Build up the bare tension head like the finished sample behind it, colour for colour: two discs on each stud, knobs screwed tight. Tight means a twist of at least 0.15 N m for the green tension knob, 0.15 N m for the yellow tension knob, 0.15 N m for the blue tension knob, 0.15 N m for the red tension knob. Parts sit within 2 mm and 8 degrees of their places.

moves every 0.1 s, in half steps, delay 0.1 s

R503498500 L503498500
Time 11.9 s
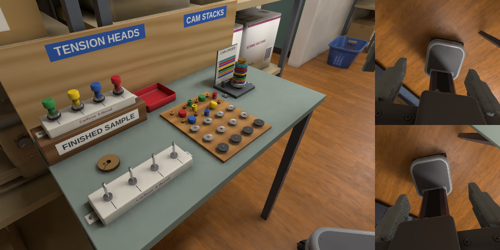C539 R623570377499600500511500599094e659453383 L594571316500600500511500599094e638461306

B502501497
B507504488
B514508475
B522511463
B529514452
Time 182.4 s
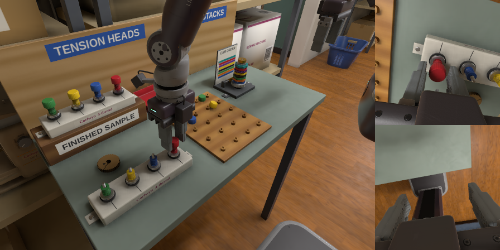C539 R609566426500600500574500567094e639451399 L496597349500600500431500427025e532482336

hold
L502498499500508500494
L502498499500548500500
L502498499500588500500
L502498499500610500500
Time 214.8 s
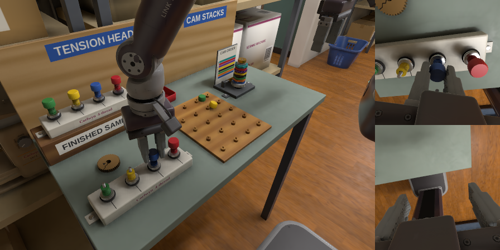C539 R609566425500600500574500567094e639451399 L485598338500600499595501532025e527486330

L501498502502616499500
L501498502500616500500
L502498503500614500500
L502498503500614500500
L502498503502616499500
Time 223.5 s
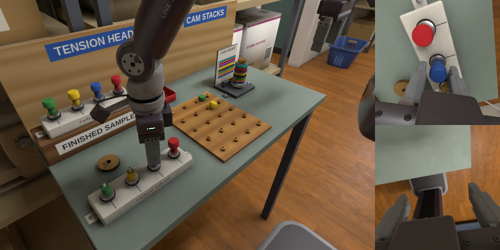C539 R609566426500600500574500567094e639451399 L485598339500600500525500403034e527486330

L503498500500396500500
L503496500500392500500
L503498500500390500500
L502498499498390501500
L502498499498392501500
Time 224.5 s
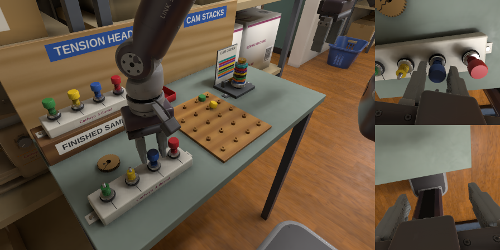C539 R609566426500600500574500567094e639451399 L485598339500600500587500550034e527486330

L503498500498390501500
L503498500498390501500
L503496500501392502500
L503498500501392502500
L503498498500392500500
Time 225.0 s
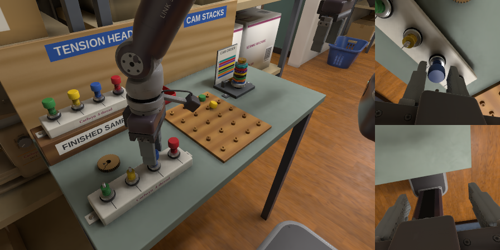C539 R609566426500600500574500567094e639451399 L485598339500600500507500600034e527486330

L502498499500392500500
L502496499500392500500
L503498500500398500500
L503498500500434500500
hold
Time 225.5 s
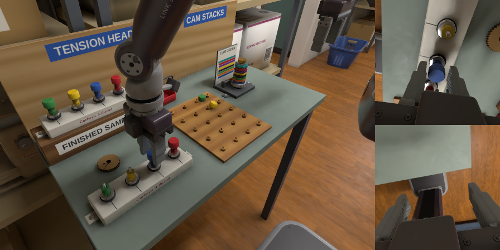C539 R609566426500600500574500567094e639451399 L485598339500600500422500563034e527486330

hold
L503498500500500500486
hold
hold
hold
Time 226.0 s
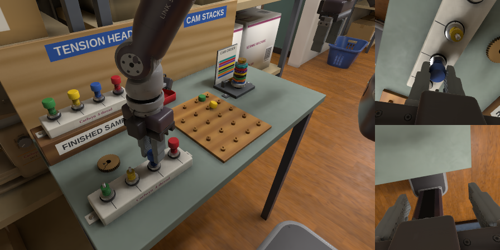C539 R609566425500600500574500567094e639451399 L485598339501600500416501554025e527486330

L502496499500508503490
L502498499500542503490
L502498499500578500490
L500498500500598500500
L500498500500602500500
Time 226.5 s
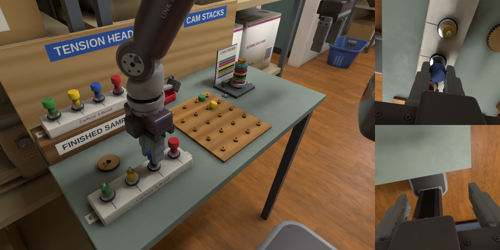C539 R609566426500600500574500567094e639451399 L485598339500600499434500575024e527486330

L500498500500602500500
L500498500502602499500
L500498500502602499500
L500498500500602500500
L501498502501602502500
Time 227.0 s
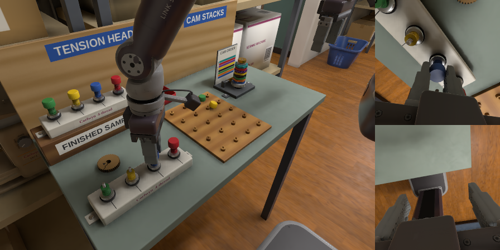C539 R609566426500600500574500567094e639451399 L485598339500600500519500598024e527486330

L501498502501602502500
L501498502500604500500
L501498502500600500500
L501498502500580500500
L501498502502560499500
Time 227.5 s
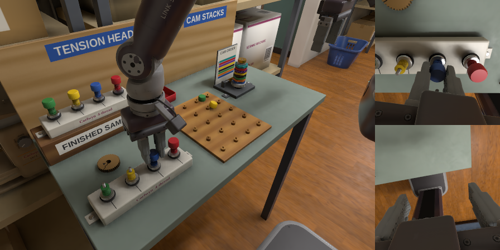C539 R609566425500600500574500567094e639451399 L485598339500600499590500545024e527486330

L501498502502550499500
L501496502500548500500
L501496502500546500500
L501496502500546500500
L501496502502546499500
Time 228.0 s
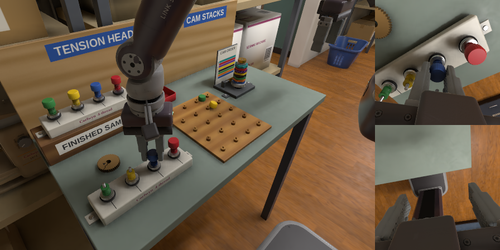C539 R609566425500600500574500567094e639451399 L485598339500600499600500498024e527486330

L501498502502546499500
L501498502500546500500
L503498500500548500500
L502498499500550500500
L502498499500488500500
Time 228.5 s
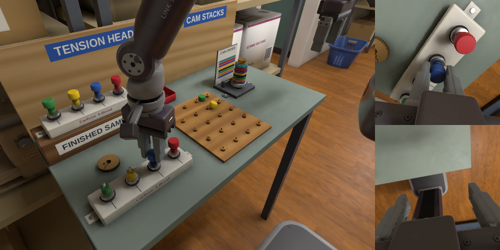C539 R610566426500600500574500567094e639451399 L485598339500600499591500458024e527486330

hold
hold
hold
hold
L502498499500500500511
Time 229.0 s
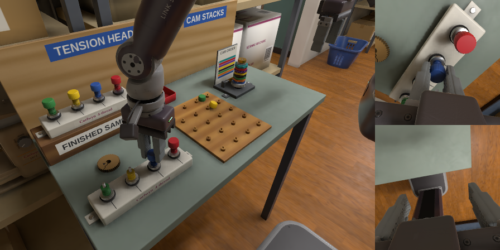C539 R609566426500600500574500567094e639451399 L485598339500600500593500463024e527486330

hold
hold
hold
L504490499
L503470500
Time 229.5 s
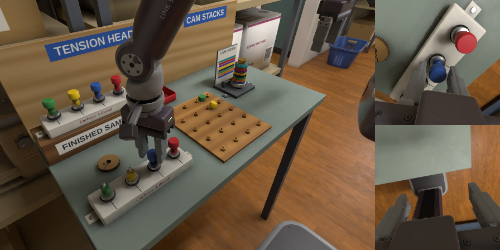C539 R609566426500600500574500567094e639451399 L485598339500600499593500462035e527486330

L507456510
L525462534498506504503
L541478559496514508500
L552490581494520509500
L556496590494522509500
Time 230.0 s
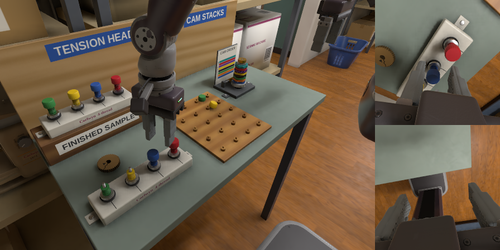C539 R609566425500600500574500567094e639451399 L490591347496600498590503457038e533480334

L559502593494524509500
L561506594493526510500
L560512592493526510500
L560514592493524510500
L559516593491524509500
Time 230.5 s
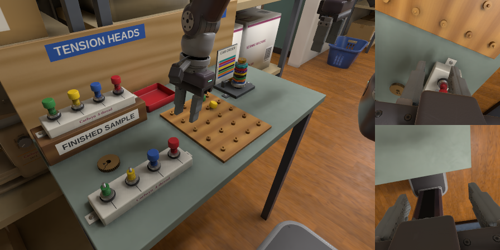C539 R609566426500600500574500567094e639451399 L505593372486599492578507438038e543478350

L560516592491524509500
L557516592491524509500
L557516592491524509500
L557516592489524508500
L555516589489524508500
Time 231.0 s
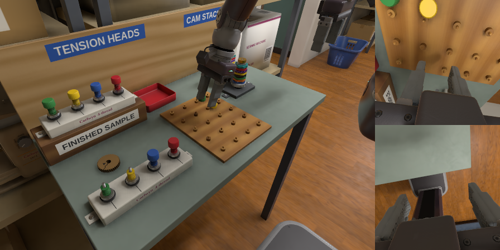C539 R610566426500600500574500567094e639451399 L520597396475596488562506422038e555485367

L548518576492520506500
L535522558495514504500
L518524534
L506522515500502500500
L501512504
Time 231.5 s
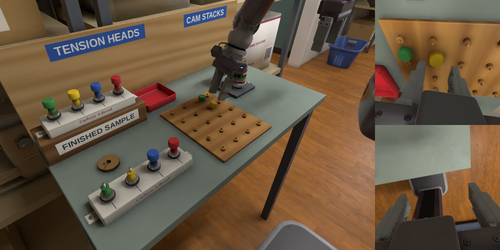C539 R610566426500600500574500567094e639451399 L529603412470594485552503415038e564495379

hold
hold
hold
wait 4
L495514494
L490528490502502499500
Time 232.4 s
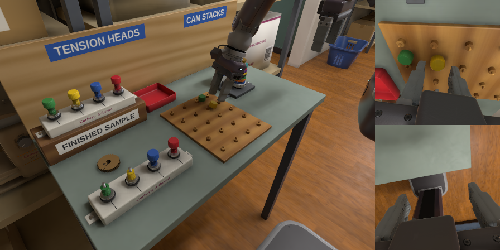C539 R610566426500600500574500567094e639451399 L529604412470594485552503415038e564496380

L489532491
L492524493
L495516496
L498510497501500502484
hold
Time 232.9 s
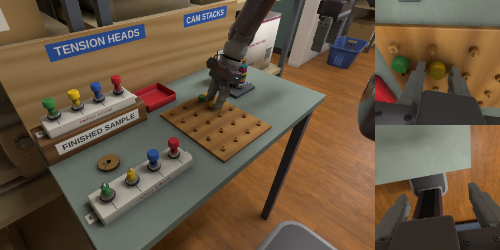C539 R610566426500600500574500567094e639451399 L526611411470594486551503414038e561501381

hold
hold
L502498499500500500494
L503488498
L504476499502496499500
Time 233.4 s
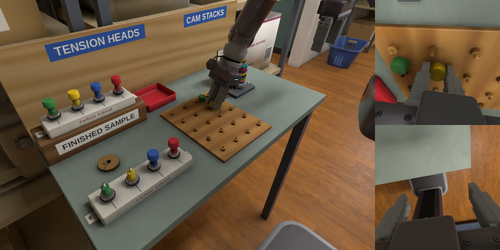C539 R610566426500600500574500567094e639451399 L526611411470594486551504414024e561502381

L505460496508472501500
L500452490518444504500
L485454466528418507500
L470464445530398508500
L460474432532388506500
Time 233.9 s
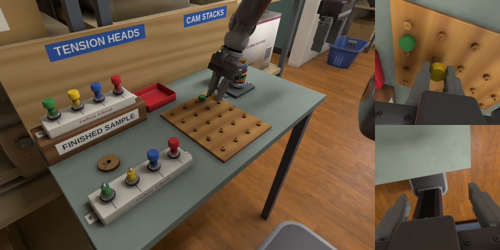C539 R610566426500600500574500567094e639451399 L526602409472595488577515438024e561493376

L458480432532386506500
L456484433530386508500
L458484432528386507500
L459482434526386506500
L458482432526386506500
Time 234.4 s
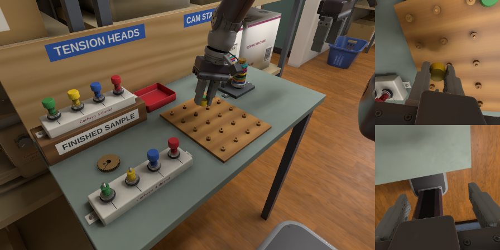C539 R610566426500600500574500567094e639451399 L515597391478597490589524538024e554486364

L458482432525384504500
L458482432522384503500
L459482434521384502500
L459484434520384503500
L459484434518384504500
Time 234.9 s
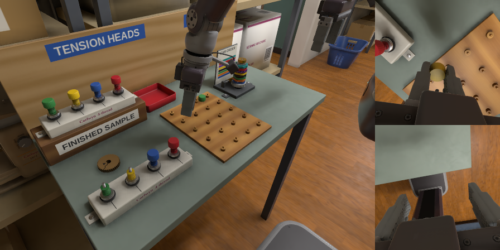C539 R610566426500600500574500567094e639451399 L503593374485599493509509599024e547483351

L458486432517384503500
L458490432516384501500
L458492432514384499500
L458496432512384499500
L460498435512386499500
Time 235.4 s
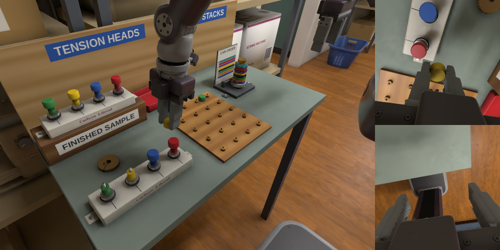C539 R609566426500600500574500567094e639451399 L492590356491599496418495557024e540482339

L468498446509406499500
L475498459504428499500
L480498465503440500500
L481498467503442500500
L481496467504442499500
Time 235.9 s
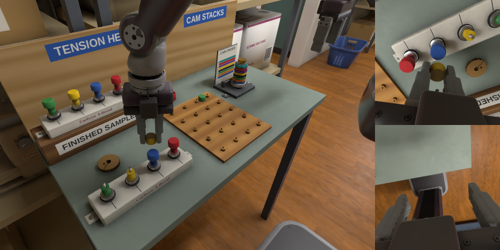C539 R609566425500600500574500567094e639451399 L483590343496600498402495481024e534485331

L481498464503442498500
L480498465503442498500
L480500465502442499500
L477500462502438499500
L479504461500438497500
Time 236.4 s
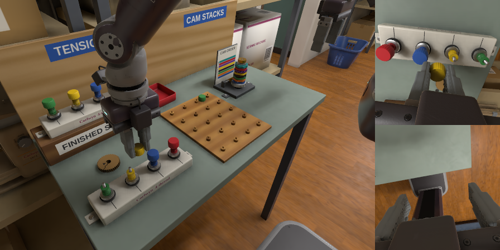C539 R609566425500600500574500567094e639451399 L477590334498600499425498434024e530487326

L484510472502458499500
L495516486500484500500
L499510496
hold
hold
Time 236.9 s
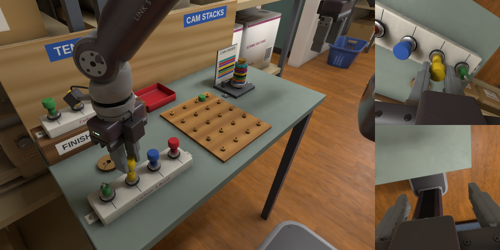C539 R609566425500600500574500567094e639451399 L474593328500600500448500414024e527492323

hold
hold
hold
L504496502
hold
hold
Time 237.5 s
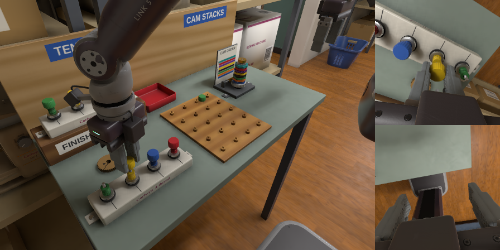C539 R609566425500600500574500567094e639451399 L474593329500600500448500415024e527491323

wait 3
L504500499
L506502501
L503504500
L503506500
L503508500
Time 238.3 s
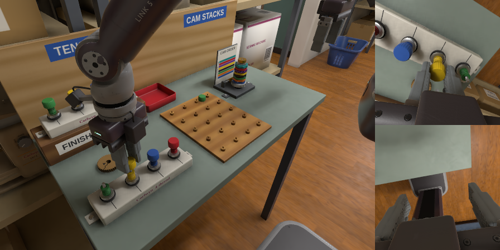C539 R609566426500600500574500567094e639451399 L474594329500600500448500415024e527492323

L503508500
L504508499
L504508499
L503506500
L503504500
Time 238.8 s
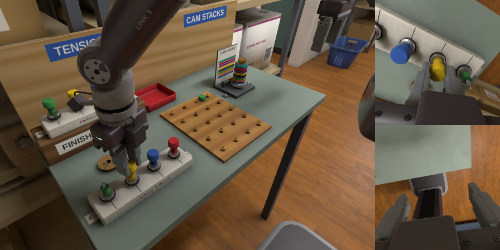C539 R609566425500600500574500567094e639451399 L474597329500600500448500415024e526493323

hold
hold
hold
L503500500500546500500
L503500500500592500500
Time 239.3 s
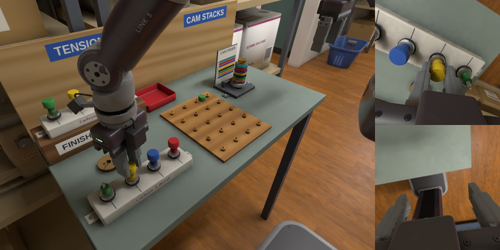C539 R609566425500600500574500567094e639451399 L474597328500600500446500416024e526494323

L503500500500614500500
Re498500501 L503500500500616500500e504508499
L503500500500618500500
L503500500500618500500
L503500500500616500500
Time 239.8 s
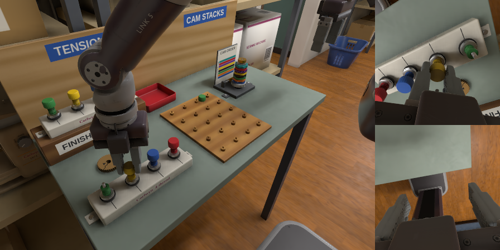C539 R609566425500600500574500567094e639451399 L474597328500600500400500501024e526495323

L503500500500616500500
L503500500502616499500
L503500500502618499500
L503500500500618500500
L503500500500616500500
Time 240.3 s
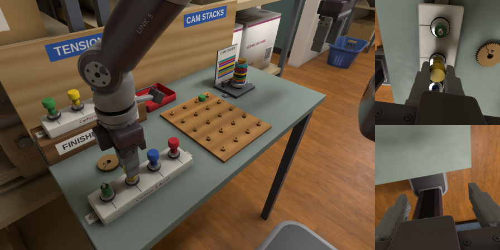C539 R609566426500600500574500567094e639451399 L474597328500600500450500587024e526494323

L503500500500616500500
L503500500500616500500
L503500500500616500500
L503500500500616500500
L503500500500616500500
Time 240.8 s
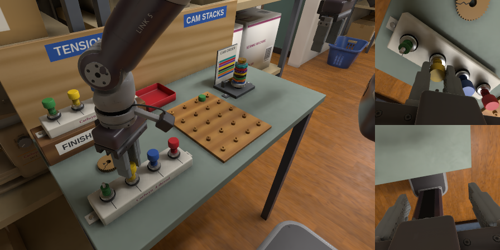C539 R609566425500600500574500567094e639451399 L474597328500600500549500587024e526494323

L503500500500618500500
L504500502500618500500
L504500502500616500500
L504500502500616500500
L504500502500616500500
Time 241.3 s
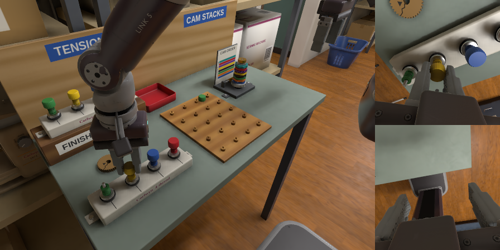C539 R609566425500600500574500567094e639451399 L474597328500600500600500502024e526494323

L504500502500616500500
L504500502500616500500
L504500502500618500500
Re498500501 L504500502500610500500e504508499
L504500502500570500500
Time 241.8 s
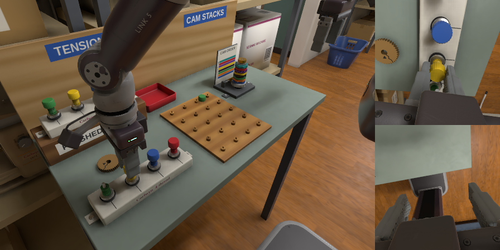C539 R609566425500600500574500567094e639451399 L474597328500600500552500415024e526494323

L504500502500528500500
hold
hold
L503498500
hold
hold
hold
L503498500500500500510
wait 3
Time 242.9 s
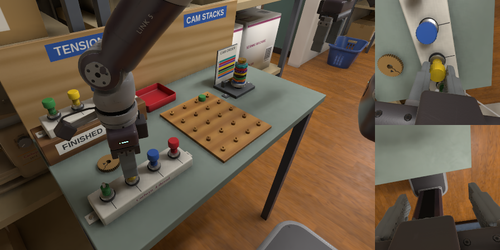C539 R609566425500600500574500567094e639451400 L474597328500600500533500406024e526495323

hold
hold
L503496500500496500500
L503498500500462500500
L503500500500420500500
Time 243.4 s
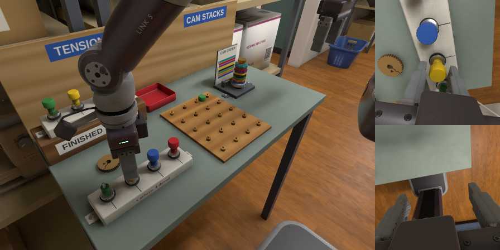C539 R609566426500600500574500567094e639451399 L474597329500600500534500406034e526495323

L503500500500392500500
L503498500500386500500
L503498500500384500500
L503498500498384501500
L503496500498384501500
